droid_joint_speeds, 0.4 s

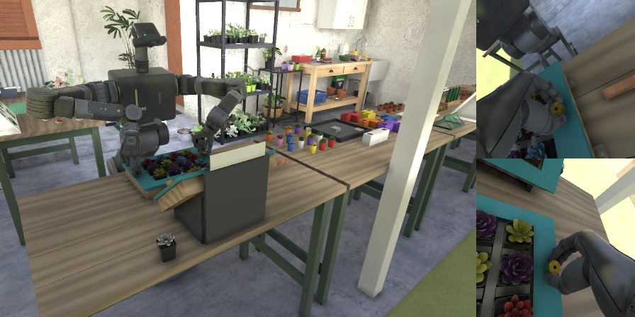R joints 107 50 -110 132 53 -90 113, 429 -207 74, 0 1 -100, 89 -46 0, 17, tips 14 30 124, 24 62 125, 5 61 125, -10 42 56, -22 42 51. L joints 100 23 -103 80 128 -98 -120, 430 106 76, 0 0 -100, 100 10 0, 17, tips 15 -31 125, 24 -62 125, 6 -63 125, -10 -43 56, -22 -42 51. Torso joints 230. Base. Camera 1520 -559 627, -72 56 -41, 61 80 3

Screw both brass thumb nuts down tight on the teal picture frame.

[0.12, -0.49, -0.10, -0.45, 0.81, -0.47, 1.34, 0.98, 0.000, 0.000, 0.000, 0.000, 0.000, 0.000, 0.000, 0.000, 0.000, 0.000, 0.000, 0.000, 0.000, 0.000, 0.000, 0.18, -0.30, -0.23, 0.12, -0.35, -0.29, -1.12, 0.98, 0.000, 0.000, 0.000, 0.000, 0.000, 0.000, 0.003, 0.002, -0.002, 0.000, 0.000, 0.000, 0.000, 0.000, 0.000, -0.002, 0.000, 0.000, 0.000]
